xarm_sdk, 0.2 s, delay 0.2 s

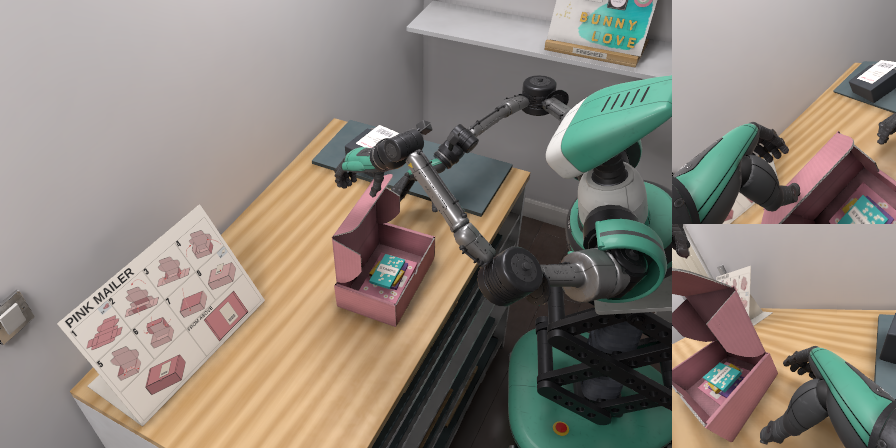R 538 -66 948, 5 77 -64, 100 -7 0, 93, tips 15 -7 124, 21 101 125, 4 100 125, -12 101 122, -27 98 105. L 637 119 1168, 13 -6 -99, -85 50 -14, 46, tips 15 -16 124, 21 -77 126, 4 -77 126, -13 -78 122, -27 -79 109. Base. Camera 392 1278 2173, 19 -70 -69, -98 -19 -8
right.set_servo_cartesian([538.4, -65.7, 948.4, 179.9, -50.1, 86.1])
right.set_gripper_position(820)
right.move_thumb(14.7, -6.9, 124.2)
right.move_index(21.1, 101.1, 125.4)
right.move_middle(3.6, 100.4, 125.0)
right.move_ring(-12.2, 101.4, 121.7)
right.move_little(-27.5, 98.4, 105.4)
left.set_servo_cartesian([637.4, 118.5, 1168.0, -171.8, 0.8, -120.4])
left.set_gripper_position(405)
left.move_thumb(14.7, -16.2, 124.2)
left.move_index(20.6, -76.9, 125.7)
left.move_middle(3.7, -77.1, 125.5)
left.move_ring(-12.6, -77.5, 121.7)
left.move_little(-27.1, -79.4, 109.4)
base.move(0.0, 0.0, 0.0)

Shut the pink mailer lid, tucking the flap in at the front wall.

right.set_servo_cartesian([538.2, -65.7, 948.5, 180.0, -50.1, 86.1])
right.set_gripper_position(817)
right.move_middle(3.7, 100.6, 125.0)
right.move_ring(-12.2, 101.6, 121.7)
right.move_little(-28.1, 100.2, 104.1)
left.set_servo_cartesian([648.4, 112.3, 1160.8, -175.6, 0.4, -120.2])
left.set_gripper_position(407)
left.move_thumb(14.8, -16.1, 124.9)
left.move_index(20.5, -77.0, 125.7)
left.move_middle(3.7, -77.2, 125.6)
left.move_little(-27.0, -79.1, 109.2)
